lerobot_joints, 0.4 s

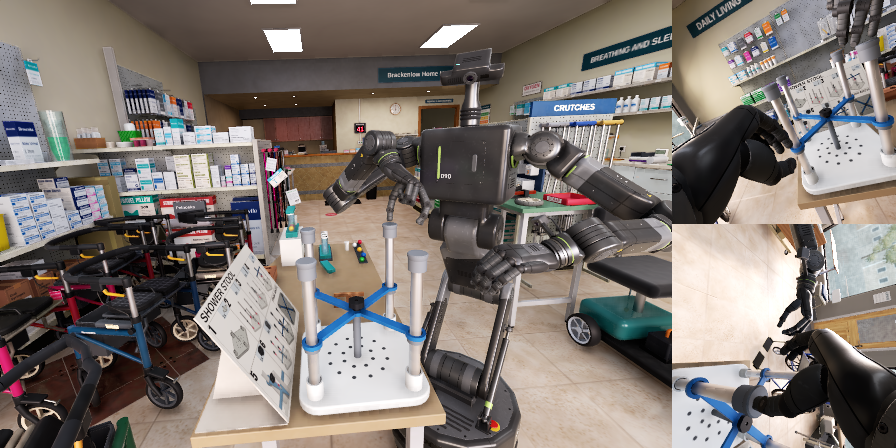R joints 60 24 -44 116 68 -86 -33, 424 -8 358, 43 3 -90, -12 99 -3, 71, tips 30 5 125, 24 91 126, 6 91 126, -10 40 66, -21 39 59. L joints 13 57 -22 110 95 -30 -24, 461 202 247, 27 -54 -80, -71 45 -54, 13, tips 15 -33 124, 21 -60 125, 4 -60 125, -12 -61 121, -28 -63 110. Torso joints 362. Base. Camera 1100 361 552, -72 -64 -26, -66 75 -4
{"right_j1.pos": 59.6, "right_j2.pos": 23.9, "right_j3.pos": -44.4, "right_j4.pos": 115.5, "right_j5.pos": 68.4, "right_j6.pos": -86.2, "right_j7.pos": -33.3, "right_grip.pos": 74, "right_thumb_x.pos": 30.3, "right_thumb_y.pos": 5.1, "right_thumb_z.pos": 124.8, "right_index_x.pos": 24.0, "right_index_y.pos": 91.2, "right_index_z.pos": 125.6, "right_middle_x.pos": 6.4, "right_middle_y.pos": 91.0, "right_middle_z.pos": 125.5, "right_ring_x.pos": -9.7, "right_ring_y.pos": 40.0, "right_ring_z.pos": 65.6, "right_little_x.pos": -21.4, "right_little_y.pos": 38.9, "right_little_z.pos": 59.5, "left_j1.pos": 12.9, "left_j2.pos": 57.1, "left_j3.pos": -21.7, "left_j4.pos": 110.4, "left_j5.pos": 95.4, "left_j6.pos": -29.8, "left_j7.pos": -23.8, "left_grip.pos": 13, "left_thumb_x.pos": 14.6, "left_thumb_y.pos": -32.6, "left_thumb_z.pos": 124.3, "left_index_x.pos": 21.0, "left_index_y.pos": -60.3, "left_index_z.pos": 125.5, "left_middle_x.pos": 4.1, "left_middle_y.pos": -60.3, "left_middle_z.pos": 125.4, "left_ring_x.pos": -12.4, "left_ring_y.pos": -60.9, "left_ring_z.pos": 121.1, "left_little_x.pos": -27.8, "left_little_y.pos": -62.8, "left_little_z.pos": 109.5, "t1.pos": 361.7, "forward.pos": 0.0, "left.pos": 0.0, "turn_left.pos": 0.0}

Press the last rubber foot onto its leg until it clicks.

{"right_j1.pos": 63.6, "right_j2.pos": 27.3, "right_j3.pos": -38.2, "right_j4.pos": 125.6, "right_j5.pos": 77.0, "right_j6.pos": -92.5, "right_j7.pos": -23.9, "right_grip.pos": 78, "right_thumb_x.pos": 19.5, "right_thumb_y.pos": 0.9, "right_thumb_z.pos": 124.4, "right_index_x.pos": 24.0, "right_index_y.pos": 91.6, "right_index_z.pos": 125.6, "right_middle_x.pos": 6.4, "right_middle_y.pos": 91.5, "right_middle_z.pos": 125.5, "right_ring_x.pos": -9.8, "right_ring_y.pos": 40.5, "right_ring_z.pos": 65.4, "right_little_x.pos": -21.2, "right_little_y.pos": 38.8, "right_little_z.pos": 59.5, "left_j1.pos": 12.9, "left_j2.pos": 57.0, "left_j3.pos": -21.7, "left_j4.pos": 110.3, "left_j5.pos": 95.5, "left_j6.pos": -29.9, "left_j7.pos": -24.0, "left_grip.pos": 13, "left_thumb_x.pos": 14.8, "left_thumb_y.pos": -32.8, "left_thumb_z.pos": 124.3, "left_index_x.pos": 21.0, "left_index_y.pos": -60.1, "left_index_z.pos": 125.7, "left_middle_x.pos": 4.1, "left_middle_y.pos": -60.4, "left_middle_z.pos": 125.5, "left_ring_x.pos": -12.4, "left_ring_y.pos": -60.1, "left_ring_z.pos": 121.8, "left_little_x.pos": -27.7, "left_little_y.pos": -62.8, "left_little_z.pos": 109.6, "t1.pos": 362.0, "forward.pos": -0.1, "left.pos": 0.0, "turn_left.pos": 0.0}
